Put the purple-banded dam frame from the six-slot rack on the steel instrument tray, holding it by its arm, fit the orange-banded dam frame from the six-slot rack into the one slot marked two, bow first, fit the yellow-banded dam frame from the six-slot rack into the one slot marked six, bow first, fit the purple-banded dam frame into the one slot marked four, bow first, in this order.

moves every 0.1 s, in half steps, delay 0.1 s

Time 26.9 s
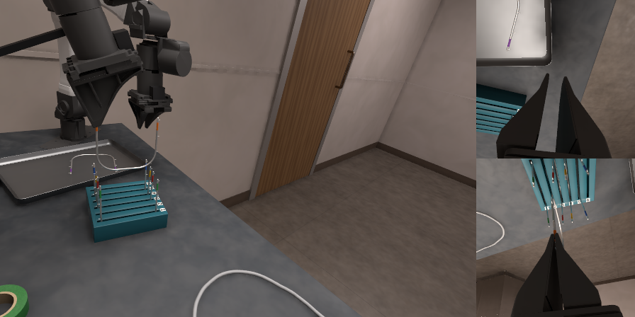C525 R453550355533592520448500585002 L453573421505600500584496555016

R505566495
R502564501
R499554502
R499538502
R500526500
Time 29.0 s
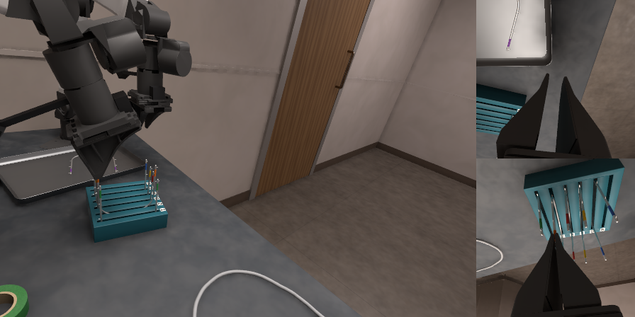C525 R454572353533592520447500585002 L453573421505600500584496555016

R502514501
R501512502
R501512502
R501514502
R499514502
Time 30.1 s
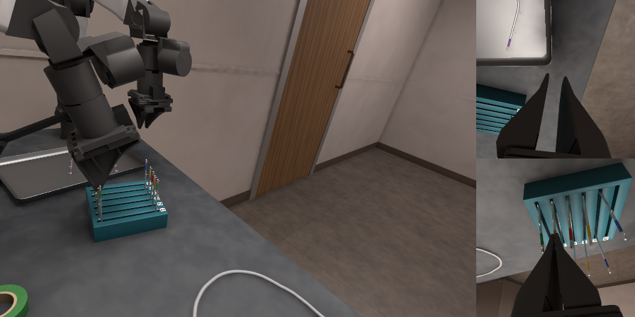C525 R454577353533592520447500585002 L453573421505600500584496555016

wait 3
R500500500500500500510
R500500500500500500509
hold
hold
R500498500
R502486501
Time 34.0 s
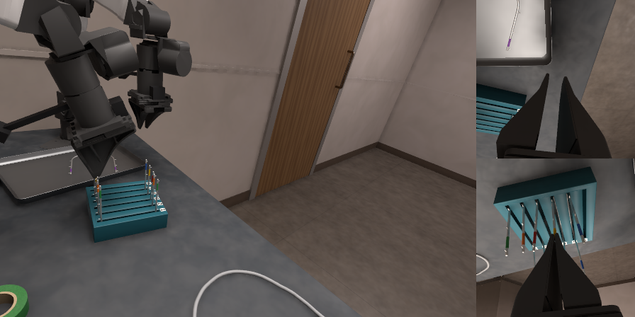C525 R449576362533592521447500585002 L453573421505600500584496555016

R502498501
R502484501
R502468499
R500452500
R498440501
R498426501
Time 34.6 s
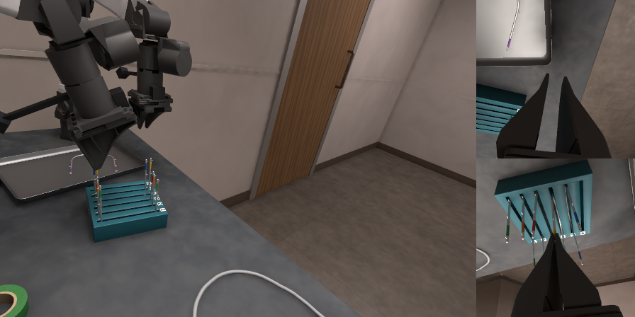C525 R450571362533592521447500585002 L453573421505600500584496555016

R498416501
R498414499
R495422503
R484438514
R475458531
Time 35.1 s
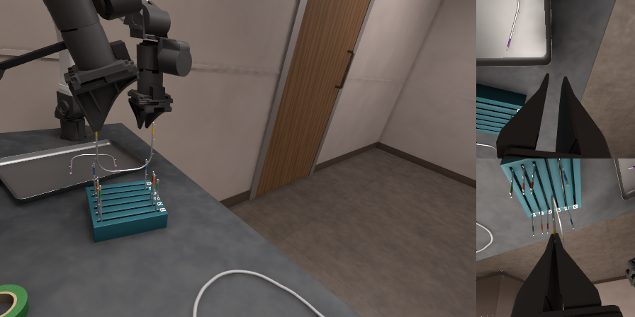C525 R449552363533592521447500585002 L453573421505600500584496555016

R473492538
R475524539
R483550526
R492566514
R498568506502500499500
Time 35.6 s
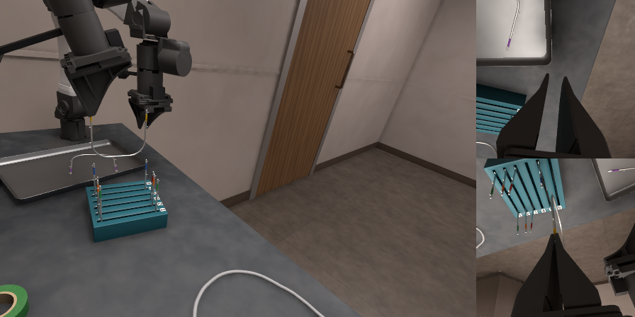C525 R444550370533592520447500585002 L453573421505600500584496555016

R501560502
R501544502
R504528501
R502516501
R502508501
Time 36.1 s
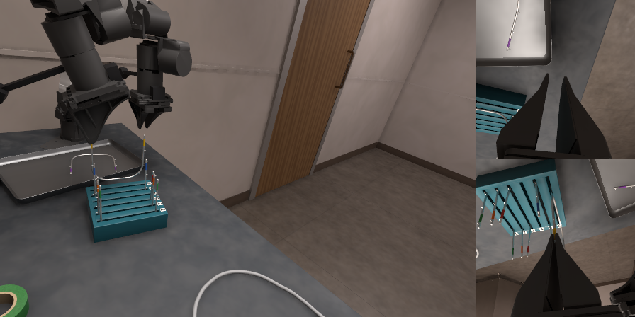C525 R444564371533592521447500585002 L453573421505600500584496555016

hold
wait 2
R504500501501502498500
R504506499
R505510497
R505512497502502499500
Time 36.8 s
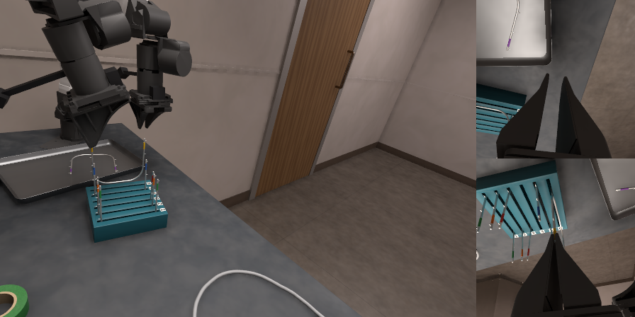C525 R444566371533592520447500585002 L453573421505600500584496555016

R504510499502502499500
R504510501
R502510501
R502510501
R502510501
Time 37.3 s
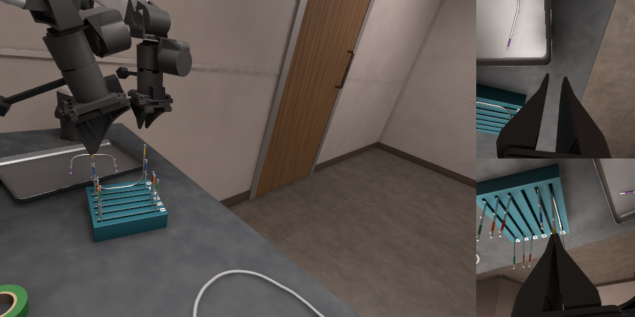C525 R444569370533592520448500585002 L453573421505600500584496555016

R503510503
R501512502
R501512502
R502512501
R502510501
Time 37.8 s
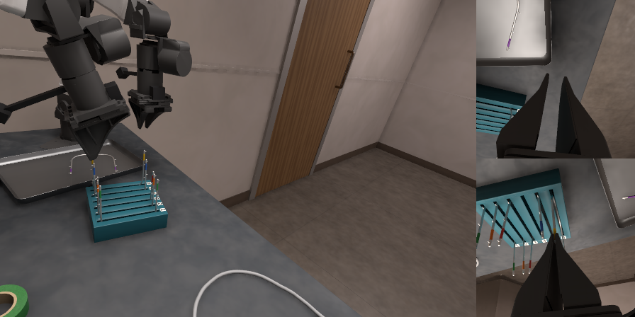C525 R444573370533592520448500585002 L453573421505600500584496555016

R502510501
R501510502
R501512502500502500500
R504512501
R504512501
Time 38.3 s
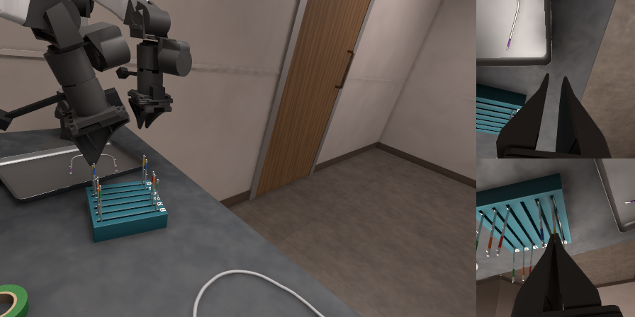C525 R444575370533592520448500585002 L453573421505600500584496555016

hold
hold
R500500500500500500500
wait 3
R500500500500500500510
R500500500500500500509
hold
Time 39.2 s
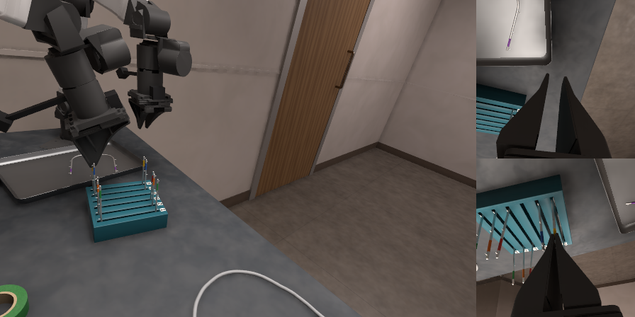C525 R444576370533592520448500585006 L453573421505600500584496555016

hold
R500496500 L498502499500502500500
R502484499 L489508493499506502500
R502470499 L481516487499510502500
R501464496 L468524479499516504500
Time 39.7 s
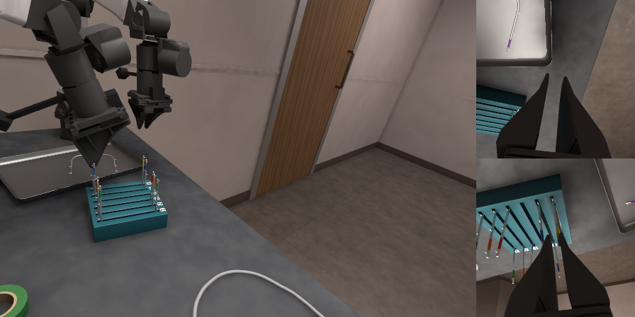C525 R444575370533592520448500585011 L452574421504600499584497554016

R500466492 L457534474498522506500
R499472487499502502500 L445546473498526508500
R498476483501504502500 L445556475499526510496
R495480474501504504500 L453558481500520508500
R494482469501504504500 L468554489500514506500
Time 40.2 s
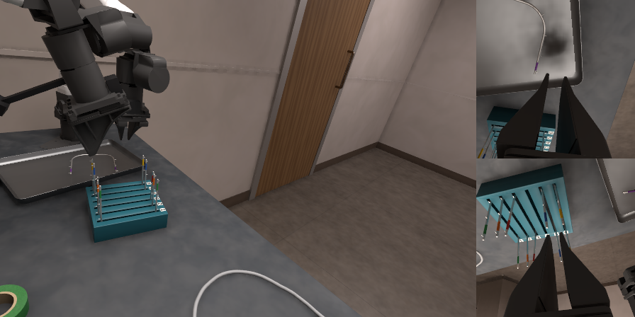C525 R444569369533592520449500586011 L443581416500600499591501541016

R492486469498506506500 L483544495
R493488471 L492532498499504502500
R493492480499504504500 L497522497
R495494488 L497514497
hold
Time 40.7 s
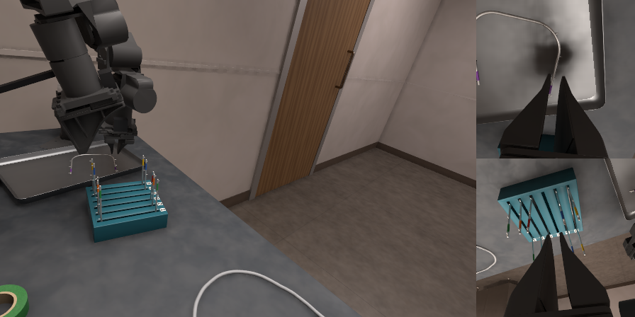C525 R443565362531593519452498588011 L438592414496600499594504534012

hold
hold
L501502498
L501508498500500500500
L501512498501500498500
L500512500
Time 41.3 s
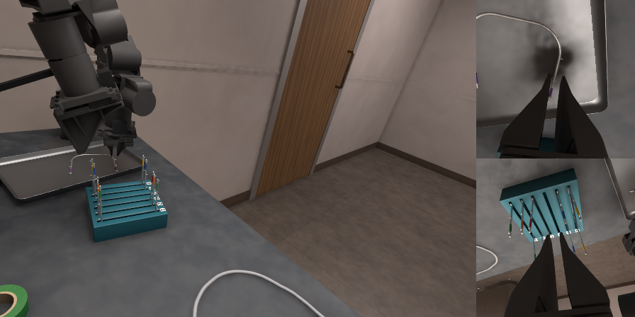C525 R443565362531593519453498588011 L438594414496600500594504533012

L502512501501500498500
L502514501501500498500
L502514501501500496500
L500514500
L500514500
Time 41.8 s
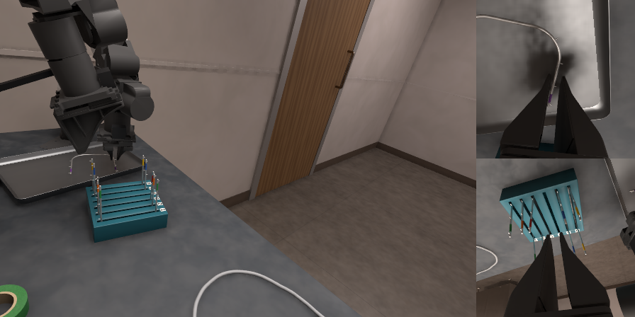C525 R443565362531593519453498588011 L438596414498600500594502533012

L502514501
L502514499
L501514498
R500500500500500500500 L500500500500500500500
hold
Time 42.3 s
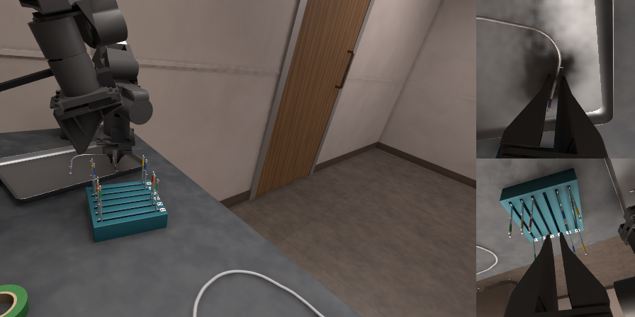C525 R443565362531593518452498588011 L438598414498600500594502533012

hold
hold
hold
hold
L500500500500500500488
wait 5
R504494501504502501517 L500486500
R507486504509504505500 L500470500
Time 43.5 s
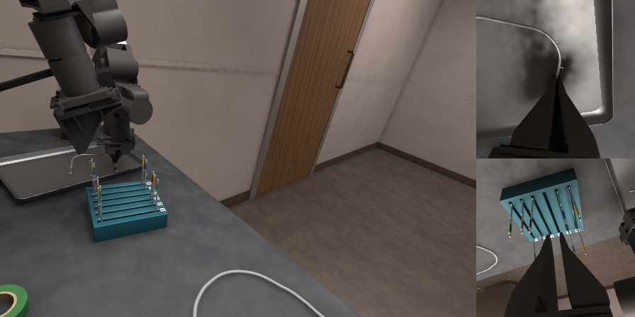C525 R443565362531593518452498588011 L438598414498600500594502533001

R513478506517506507500 L503450497499500498500
R517472507522506510500 L506438491495500497500
R519462505528508512500 L521430477488500497500
R523450506532508511500 L533432461482500497500
R524442504534510511500 L549436447475500493500
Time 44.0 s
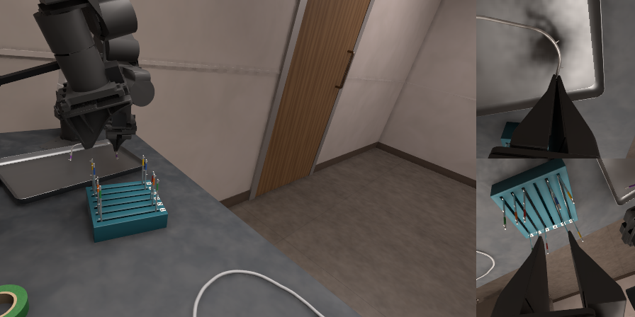C525 R446560363526592530457484589028 L440587412500600497594501533001

R527438501536510512500 L558442437469502492500
R526434497537508510500 L565444435466504489500
R525428492537506508500 L567444435464506488500
R523424490537506508500 L571438436464506486500
R520426487537504508500 L570432438464508486500
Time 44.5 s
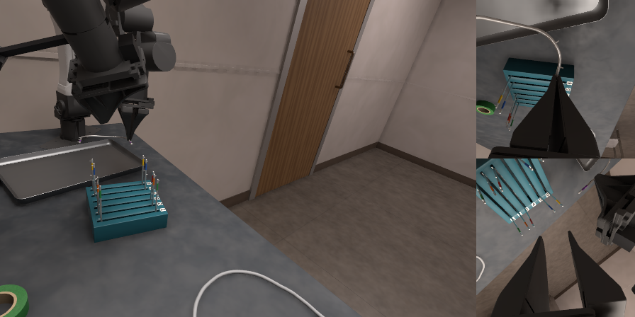C525 R453545363522581554465455582028 L454573398507596472595502531001

R516432486534504505500 L570426440465508484500
R512440485528504503500 L567420441465510482500
R510452486522502502500 L566418447467510483500
R505462489516500500500 L562420452470510482500
R502474494510500501500 L552428460474510483500
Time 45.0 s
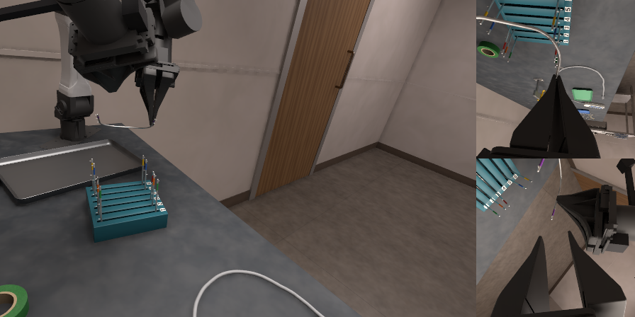C525 R457531360522566572469435570028 L469555385516583447597498525001

R501484496506500500500 L541440470479508486500
L528454479484506490500
R498494499 L521468485488506491500
L511478490491504494500
L508486494
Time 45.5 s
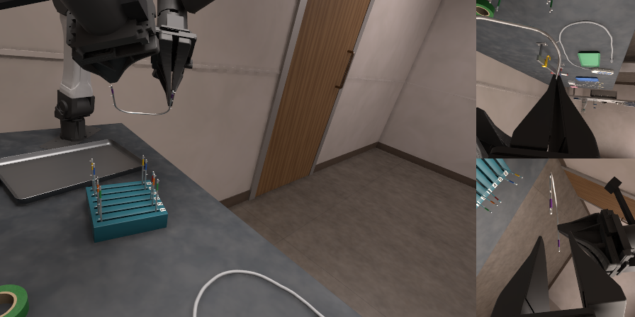C525 R458528359522563575469432567028 L478543379520572434597492521001

L505492495497502497500
hold
hold
R498504508501502504500
R496512514502506507500
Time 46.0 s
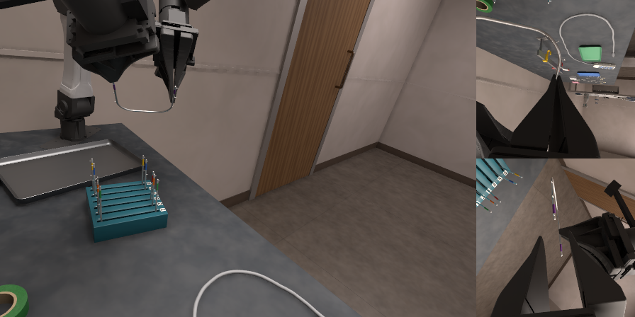C525 R458528359522563575469432566028 L479541378521570432597491521001

R497518518502508507500
R497520520501506504500
R497518520501504504500
R497518518
R496514515
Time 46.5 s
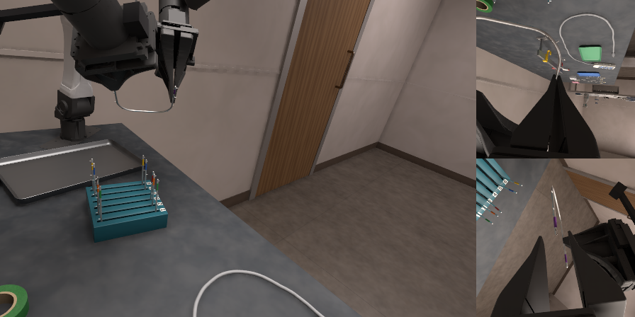C525 R457532363521563574475430567028 L479541378521570432597491521001

R496512514
R500508508
R500504506
hold
hold
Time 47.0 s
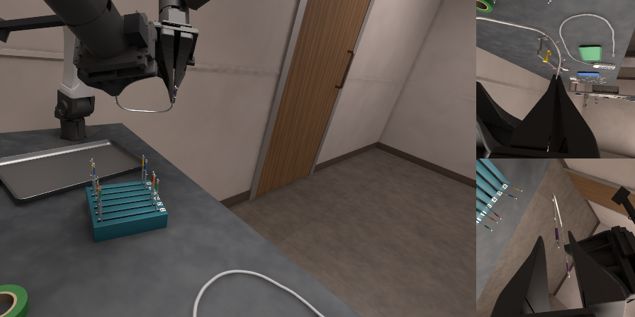C525 R456534366521563574475430567028 L479541378521570432597491521001

hold
R502500501501502498473
hold
hold
hold
hold
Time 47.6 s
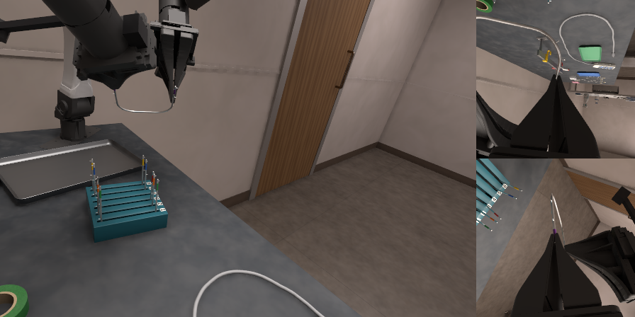C525 R456535366522563574475430567002 L479541378521570432597491521001

hold
L501498496498502499523
hold
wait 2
L499494504
L497484512
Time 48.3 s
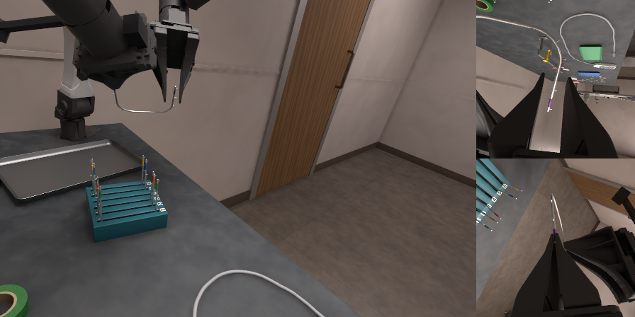C525 R456535366522563574475430567002 L479541378521570432597491521024

R501500502498500499500 L489472524501500498500
R501506502494500498500 L484462537
R499514504486498496500 L484460543499498498500
R497522505479496494500 L491464543499496498500
R493526504472494490500 L497474534501494498500
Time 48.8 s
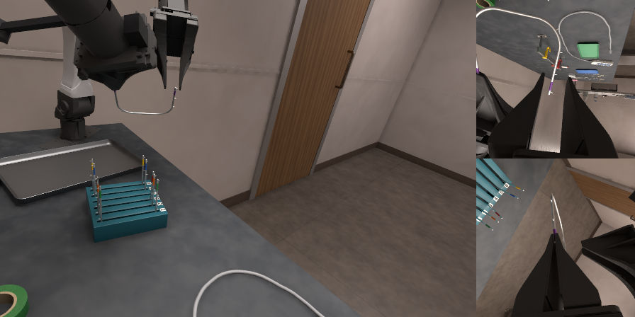C525 R456536366522566572474433569002 L477535384522570432597490522024

R491530502468494489500 L502486525
R490530499464492488500 L504494518500496500500
R486530496462490488500 L503498511
R486526492462490488500
R486524490462488488500
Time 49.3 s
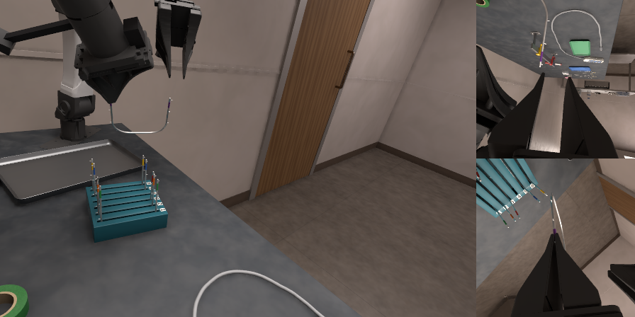C525 R454541367524579557466452581002 L478532389526570433596489525024

R489520489464488486500
R489516487464486486500
R489512487466488487500
R491508487468488487500
R493514488474490489500
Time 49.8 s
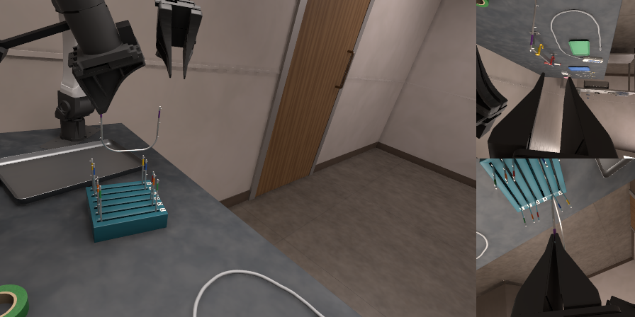C525 R451546364530590532454484587002 L478532390526570433596489526024

R494528490479490492500
R495548495487494494500
R498564499493496496500
R501570502
R501566502
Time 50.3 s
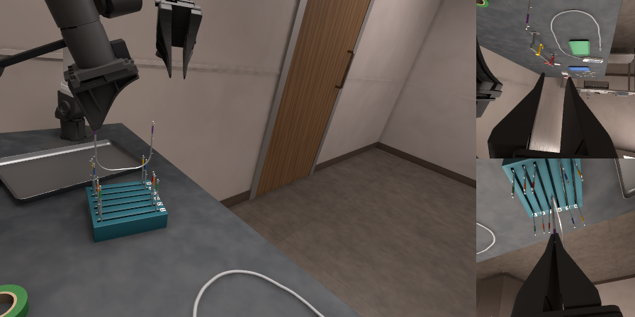C525 R450555362533592520448500586002 L478532390526570433596489526024

R502552501
R502534501
R502520501
R502512501
hold
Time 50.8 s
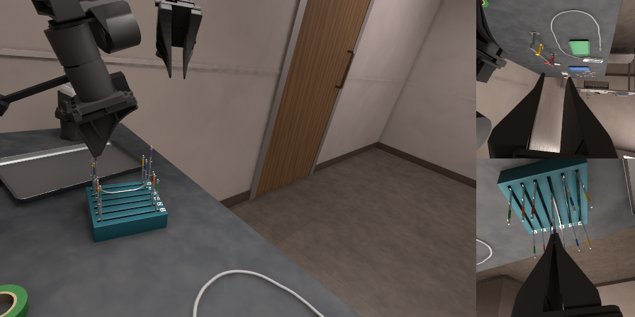C525 R450566363533592520448500585002 L478532390526570433596489526024

hold
hold
R502500501
R502504501
R500508500501498498500
R500510500
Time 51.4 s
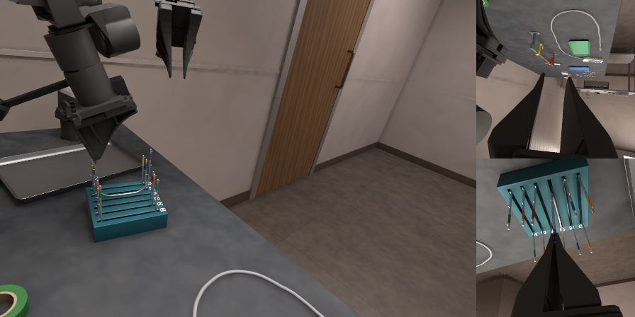C525 R449567362533592520448500585002 L478532390526570433596489526024

R502510501501498498500
R504510501
R501510502
R501510502
R501510502
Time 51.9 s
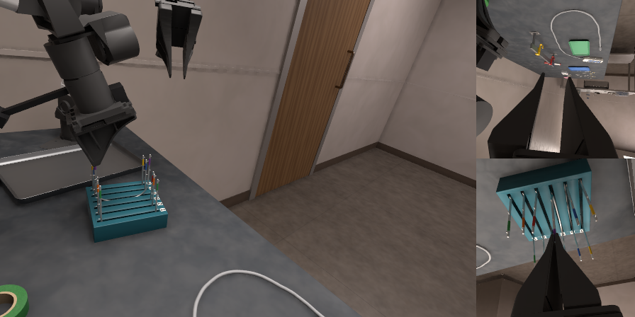C525 R449571362533592520447500585002 L478532390526570433596489526024

R501510502
R501510502
R501510502
R503512503
R503512503
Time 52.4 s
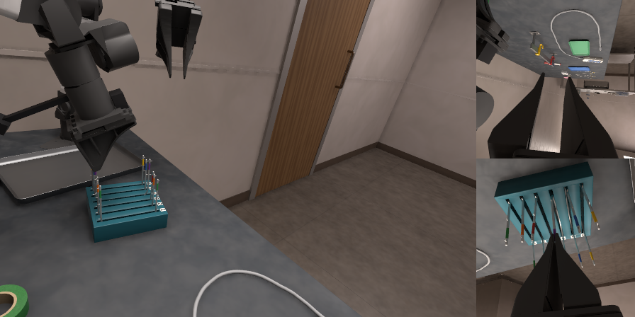C525 R449573362533592520447500585002 L478532390526570433596489526024

R503512503
R502514501
R502514501
R501514502
R501510502
